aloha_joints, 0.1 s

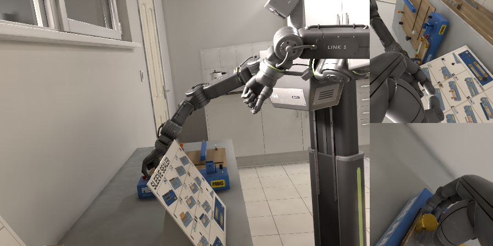R joints 66 44 -89 85 35 -63 82, 605 -263 85, 0 0 -100, 91 -41 0, 20, tips 11 21 105, 20 54 105, 5 54 105, -8 35 48, -18 35 43. L joints 123 76 -111 113 122 -64 -92, 471 270 367, 57 -2 -82, 34 92 21, 0, tips 15 -31 91, 16 -48 92, 6 -37 62, -8 -34 56, -18 -33 50. Torso joints 793. Base. Camera 1009 1032 535, -40 -90 -18, -90 42 -13
[2.150, 1.330, -1.944, 1.967, 2.125, -1.117, -1.613, 0.00, 0.015, -0.031, 0.091, 0.016, -0.048, 0.092, 0.006, -0.037, 0.062, -0.008, -0.034, 0.056, -0.018, -0.033, 0.050, 1.145, 0.776, -1.546, 1.492, 0.607, -1.101, 1.437, 0.25, 0.011, 0.021, 0.105, 0.020, 0.054, 0.105, 0.005, 0.054, 0.105, -0.008, 0.035, 0.048, -0.018, 0.035, 0.043, 0.793, 0.000, 0.000, 0.000]

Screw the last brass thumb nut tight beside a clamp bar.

[2.150, 1.331, -1.944, 1.966, 2.125, -1.118, -1.613, 0.00, 0.015, -0.031, 0.091, 0.016, -0.048, 0.092, 0.006, -0.037, 0.063, -0.009, -0.034, 0.056, -0.018, -0.033, 0.050, 1.193, 0.872, -1.622, 1.471, 0.852, -0.701, 0.836, 0.29, 0.011, 0.021, 0.104, 0.020, 0.057, 0.105, 0.005, 0.057, 0.105, -0.008, 0.034, 0.048, -0.018, 0.034, 0.044, 0.793, 0.000, 0.000, 0.000]
